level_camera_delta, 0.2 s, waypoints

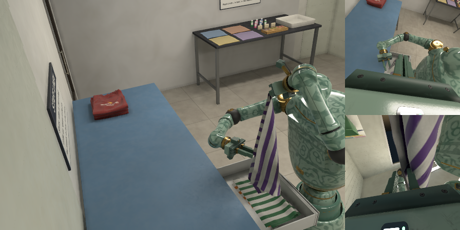R 289 908 1109, 72 -3 -69, 69 10 71, 25. L 356 589 1098, -25 62 74, 95 0 32, 2. Base. Camera 1986, -5 51 86, 100 9 0

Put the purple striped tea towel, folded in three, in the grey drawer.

R500501501500500500488 L500500500500500500498 B500500500
